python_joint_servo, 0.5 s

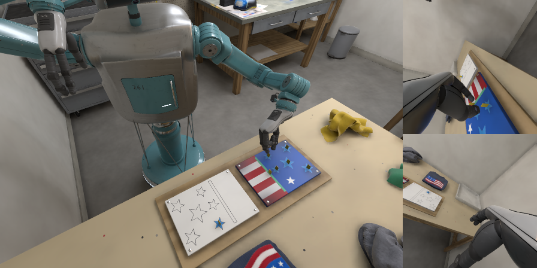R joints 144 40 -72 128 105 -104 91, 359 -130 354, 0 0 -100, 100 0 0, 96, tips 15 -12 123, 21 106 124, 4 106 125. L joints -3 49 34 118 86 -75 -66, 443 412 68, 43 9 -90, -44 89 -12, 4, tips 16 -33 124, 16 -61 125, 7 -43 74. Torso joints 208. Camera 826 137 615, -66 6 -75, 12 99 -2
right.servo_j([2.510, 0.701, -1.265, 2.240, 1.841, -1.808, 1.581])
right.gripper.move(0.096)
right.move_thumb(0.015, -0.012, 0.123)
right.move_index(0.021, 0.106, 0.124)
right.move_middle(0.004, 0.106, 0.125)
left.servo_j([-0.058, 0.860, 0.602, 2.063, 1.497, -1.308, -1.147])
left.gripper.move(0.004)
left.move_thumb(0.016, -0.033, 0.124)
left.move_index(0.016, -0.061, 0.125)
left.move_middle(0.007, -0.043, 0.074)
torso.move(0.208)

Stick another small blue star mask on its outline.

left.servo_j([-0.073, 0.831, 0.578, 2.045, 1.473, -1.284, -1.186])
left.gripper.move(0.005)
left.move_thumb(0.015, -0.033, 0.124)
left.move_middle(0.006, -0.043, 0.074)
